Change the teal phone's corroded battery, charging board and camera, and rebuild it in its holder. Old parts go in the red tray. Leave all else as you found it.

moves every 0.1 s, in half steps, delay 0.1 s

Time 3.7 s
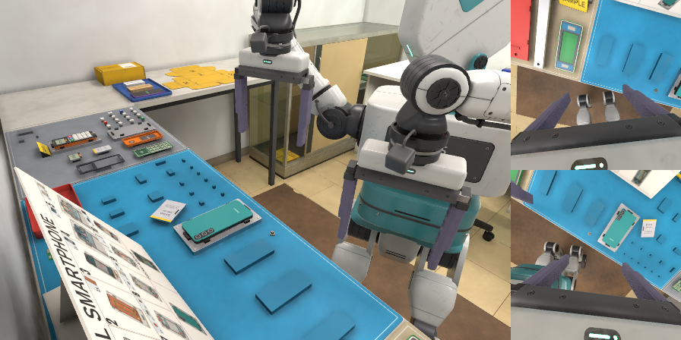C531 R504572408500600500412500548128e505524480 L548593346500600500412500547128e622539342

hold
B500500498
B500500493
B500500485
B500500478
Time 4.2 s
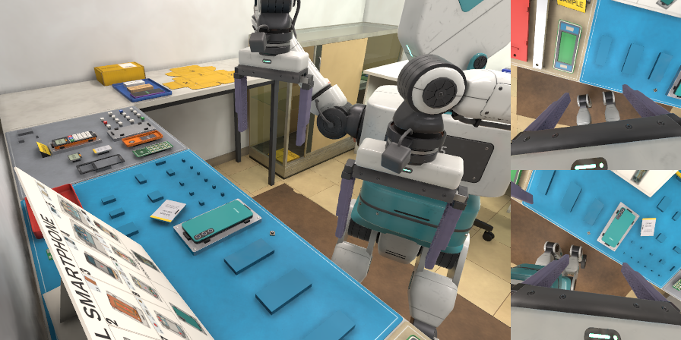C531 R503572409500600500413500549128e505524481 L547593347500600500413500549128e621539342

L499500501 B500500471
B500500464
R500500503 B500500457
B500500451
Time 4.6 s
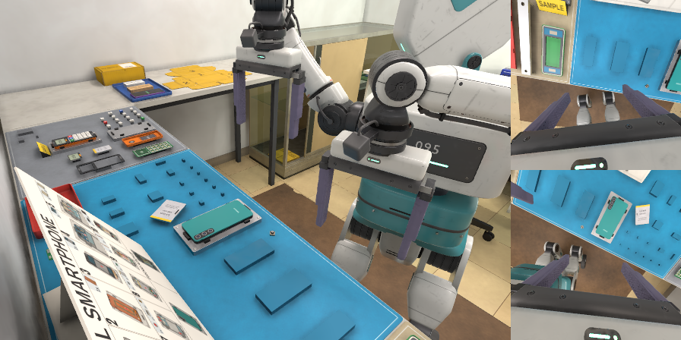C531 R501572420500600500418500557128e509524490 L538593353500600500418500557128e613539342

B500500446
B500500441
L499500501 B500500436
B500500431
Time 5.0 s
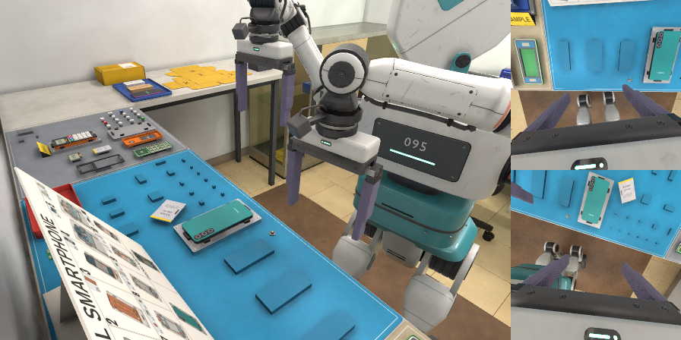C531 R500572439500600500429500571128e519524506 L525593367500600500429500570128e597539342

B500500428
B500500425
B500500422
B500500420
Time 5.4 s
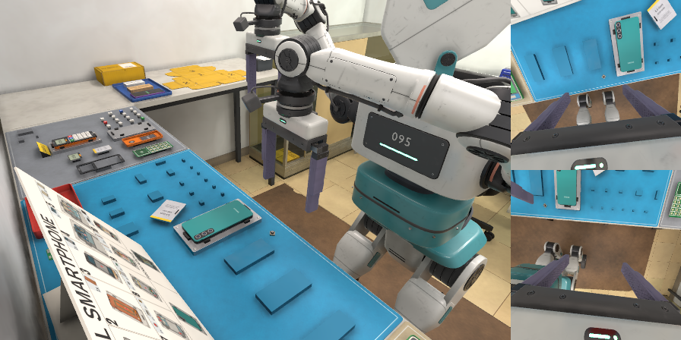C531 R503572464500600500447500585128e537524525 L511593388500600500447500585128e576539348

B500500419
B500500418
B500500418
R501500501 B500500419
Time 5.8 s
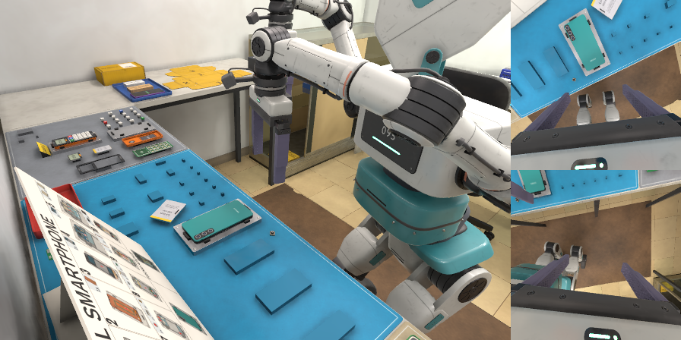C531 R513572490500600500470500595128e561524540 L502593415500600500470500595128e555539359

B500500421
B500500423
B500500426
B500500429
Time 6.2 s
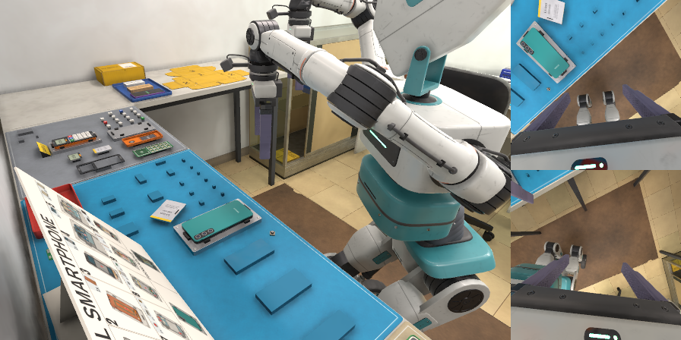C531 R529572512500600500494500600128e588524549 L500593442500600500494500600128e537539375

B500500432
B500500437
B500500442
R499500499 B500500447
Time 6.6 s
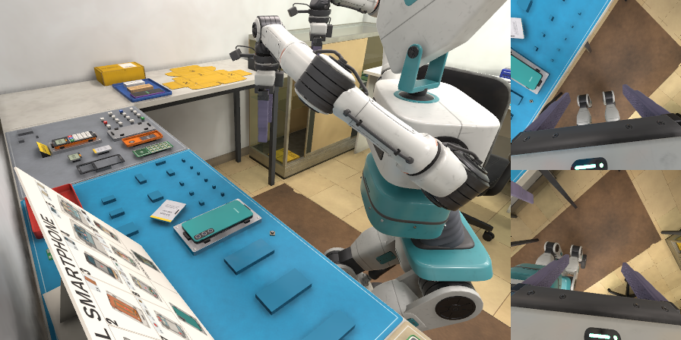C531 R546572527500600500515500599128e612524551 L503593464500600500515500599128e526539392

B500500453
B500500460
L499500499 B500500466
B500500473
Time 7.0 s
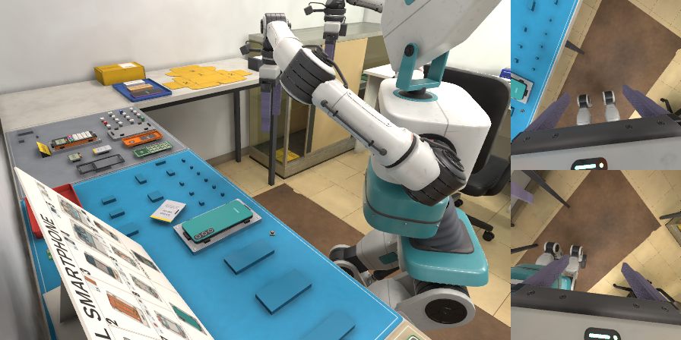C531 R559572535500600500528500596128e629524549 L508593479500600500528500596128e520539405

B500500480
R497500500 B500500487
L500500497 B500500494
B505500499
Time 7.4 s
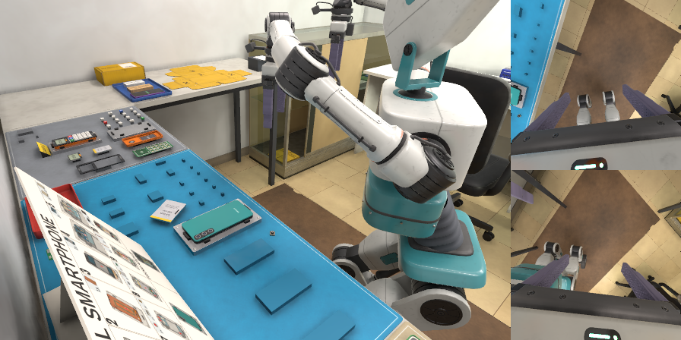C531 R564572538500600500534500594128e636524548 L510593484500600500534500594128e518539411

B515500501
B527500500
B538500500
B547500500
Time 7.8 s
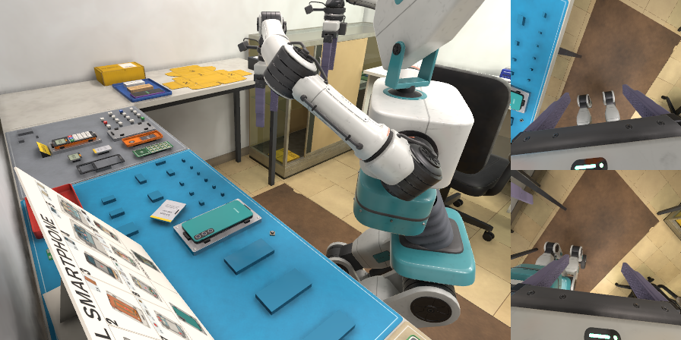C531 R557572540500600500534500594128e631524550 L502593487500600500534500594128e512539412

B554500500
B560500500
B563500501
B563500501
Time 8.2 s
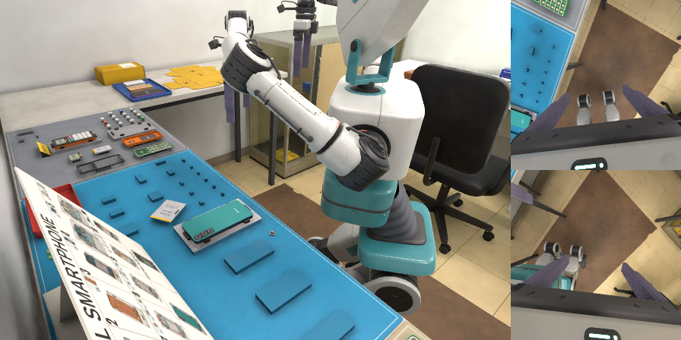C531 R533572549500600500534500594128e608524558 L479593495500600500533500594128e490539420

B561500500
B557500500
B550500500
B542500501
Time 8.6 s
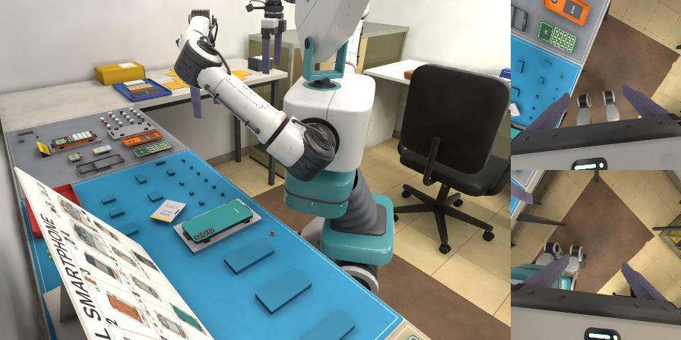C531 R507572558500600500534500594128e582524567 L453593504500600500533500594128e464539429

B532500501
B521500500
B509500500
B501500503
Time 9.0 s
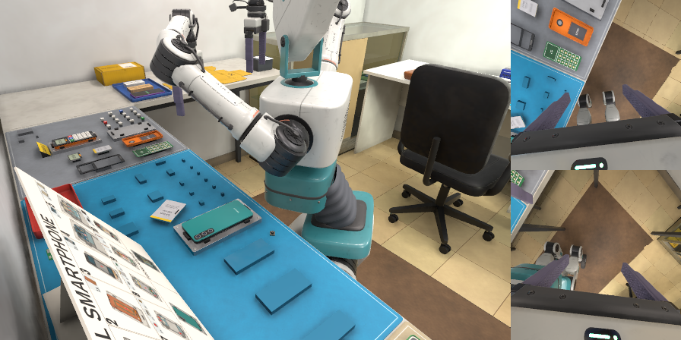C531 R495573562500600500533500594128e568524572 L441593508500600500533500594128e450539434

B499500508
B499500515
B500500523
R499500499 L499500499 B501500530
